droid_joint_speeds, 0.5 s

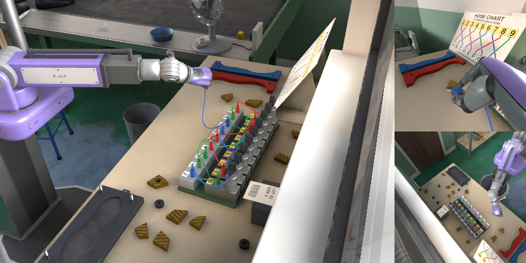R joints -20 89 88 47 -56 -19, 618 379 138, -24 54 -81, 82 55 12, 0, tips 15 37 122, 16 61 122, 7 33 75, -8 29 68, -17 31 60. Torso joints 590. Base. Camera 1186 -884 962, -34 72 -61, 92 40 -4

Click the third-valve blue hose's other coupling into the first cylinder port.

[0.09, 0.34, 0.117, -0.46, -0.22, -0.40, 1.00, 0.002, 0.015, -0.006, 0.002, -0.017, -0.005, 0.000, 0.000, -0.008, 0.000, 0.000, -0.003, -0.001, -0.001, -0.006, 0.000, 0.000, 0.000, 0.000]
